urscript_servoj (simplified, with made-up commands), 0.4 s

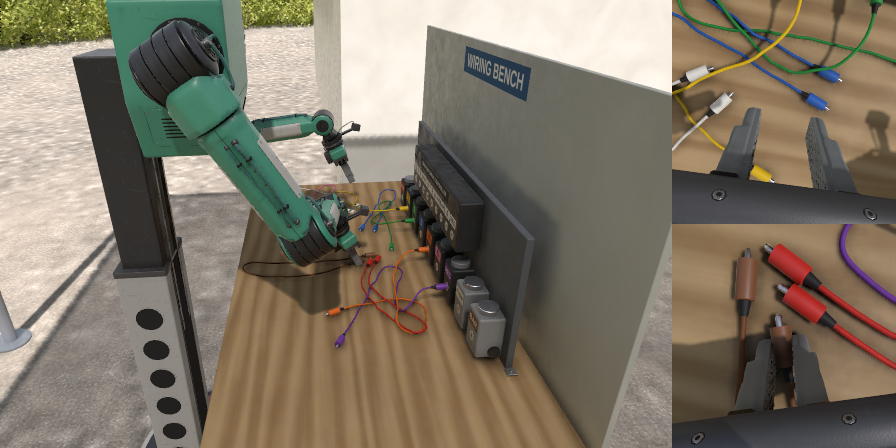R joints 31 -1 -90 75 7 -67 69, 417 162 15, 40 15 -90, 36 -93 0, 14. L joints -21 34 12 117 34 -73 6, 430 451 175, 42 0 -91, 0 -100 0, 36. Torso joints 904. Base. Camera 280 -1105 755, 6 90 -44, 100 -7 -2
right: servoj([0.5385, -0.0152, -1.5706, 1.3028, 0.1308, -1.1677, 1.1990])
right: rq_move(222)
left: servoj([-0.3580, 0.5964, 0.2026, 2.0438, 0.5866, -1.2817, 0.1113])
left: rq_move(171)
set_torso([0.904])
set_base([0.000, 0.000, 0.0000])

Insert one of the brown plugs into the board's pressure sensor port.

right: servoj([0.5797, 0.0505, -1.5390, 1.5049, 0.1723, -1.3153, 1.1914])
right: rq_move(254)
left: servoj([-0.3582, 0.5958, 0.2019, 2.0443, 0.5852, -1.2816, 0.1119])
